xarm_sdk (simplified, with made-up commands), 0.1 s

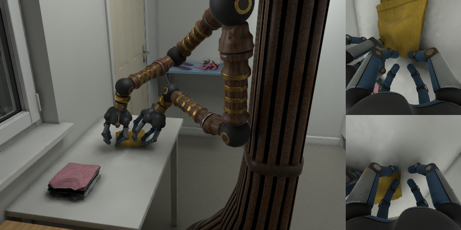R 608 -70 848, 26 -1 -97, 85 -48 23, 41, tips 0 -30 179, 30 0 179, 0 30 179, -30 0 179. L 486 -100 851, 54 9 -84, -36 -87 -33, 40, tips 0 30 179, 30 0 179, 0 -30 179, -30 0 179. Base. Camera 85 1178 1521, 17 -91 -38, -98 -18 -1
right.set_servo_cartesian([608.4, -70.4, 848.1, 166.5, -6.5, 62.2])
right.set_gripper_position(179)
right.move_thumb(0.0, -30.5, 179.1)
right.move_index(30.4, 0.4, 178.8)
right.move_middle(0.2, 30.2, 179.0)
right.move_ring(-29.8, 0.2, 178.5)
left.set_servo_cartesian([486.2, -99.8, 850.5, -158.7, -26.0, -32.1])
left.set_gripper_position(176)
left.move_thumb(0.0, 30.1, 178.8)
left.move_index(30.0, 0.2, 178.8)
left.move_middle(0.4, -29.9, 178.5)
left.move_ring(-30.1, 0.3, 179.0)
base.move(0.0, 0.0, 0.0)

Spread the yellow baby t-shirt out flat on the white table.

right.set_servo_cartesian([608.5, -69.8, 839.3, 166.5, -6.6, 62.2])
right.set_gripper_position(177)
right.move_index(30.5, 0.4, 178.7)
right.move_middle(0.2, 30.3, 178.9)
right.move_ring(-30.0, 0.2, 178.5)
left.set_servo_cartesian([486.2, -100.1, 842.1, -158.7, -26.0, -32.1])
left.move_thumb(0.0, 30.4, 178.1)
left.move_index(30.2, 0.2, 178.7)
left.move_middle(0.4, -30.0, 178.5)
left.move_ring(-30.6, 0.2, 178.3)
base.move(0.1, 0.0, 0.0)
